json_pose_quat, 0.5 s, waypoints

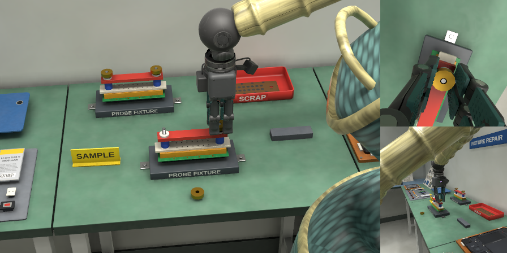R 647 -152 113, 0 0 -100, -88 48 0, 25. Camera -243 524 963, 66 -44 -61, -57 -82 -3
{"arm": {"position": [0.647, -0.152, 0.113], "rotation": [0.002, -0.512, 0.859, 0.001], "gripper": 0.025}}

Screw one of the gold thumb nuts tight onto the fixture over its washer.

{"arm": {"position": [0.647, -0.153, 0.113], "rotation": [0.000, 0.016, 1.000, 0.001], "gripper": 0.019}}
